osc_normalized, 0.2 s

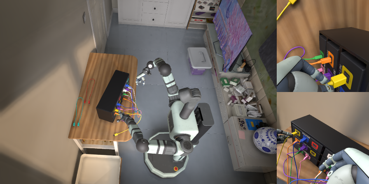R 344 -374 324, -9 51 -85, 97 -17 -20, 21, tips 13 16 104, 13 63 105, 5 37 62, -8 34 56. L 534 -188 181, 45 -89 -1, -1 -2 100, 0, tips 12 -33 105, 14 -44 106, 5 -36 56, -9 -34 50. Base. Camera 479 579 1658, -7 -55 -83, -100 5 5

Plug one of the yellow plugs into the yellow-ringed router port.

[0.000, 0.000, 0.000, 0.000, 0.000, 0.000, 0.47, 0.000, 0.000, 0.000, 0.000, 0.000, 0.000, 0.000, 0.000, 0.000, 0.000, 0.000, 0.000, 0.000, 0.000, 0.000, 0.000, 0.000, 0.000, 0.99, 0.003, -0.025, -0.013, 0.006, 0.020, -0.014, 0.000, 0.000, 0.000, 0.000, -0.006, -0.003, 0.000, 0.000, 0.000]
